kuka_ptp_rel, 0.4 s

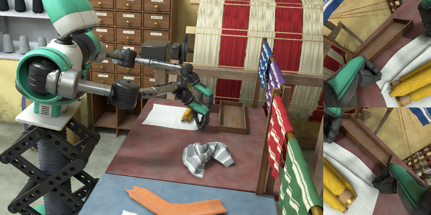R joints 87 -5 -92 55 44 -64 69, 633 119 814, 2 1 -100, 100 4 2, 0, tips 14 46 124, 22 50 126, 4 47 125, -12 47 122, -28 49 109. L joints 67 52 -60 74 66 -50 8, 657 327 815, 1 0 -100, -98 20 -1, 0, tips 14 -45 124, 22 -53 126, 4 -51 125, -13 -51 122, -28 -53 109. Torso joints 210. Base. Camera 563 -1357 1513, -7 92 -39, 100 9 3

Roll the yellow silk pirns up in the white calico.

R: PTP_REL {A1 -0.15, A2 -0.07, A3 -0.06, A4 -0.18, A5 -0.04, A6 0.14, A7 -0.01}
R: GRIP(0.2)
L: PTP_REL {A1 1.61, A2 -0.60, A3 -2.07, A4 -1.51, A5 1.06, A6 0.24, A7 -0.34}
L: GRIP(8.5)
L: SET_thumb({thumb_x 0.1, thumb_y 10.5, thumb_z 0.8})
L: SET_index({index_x -0.3, index_y -9.3, index_z 0.4})
L: SET_middle({middle_x 0.4, middle_y -6.0, middle_z 0.8})
L: SET_ring({ring_x 0.0, ring_y -6.0, ring_z -0.1})
L: SET_little({little_x -0.3, little_y -7.2, little_z 0.0})
SET_torso({t1 1.0})
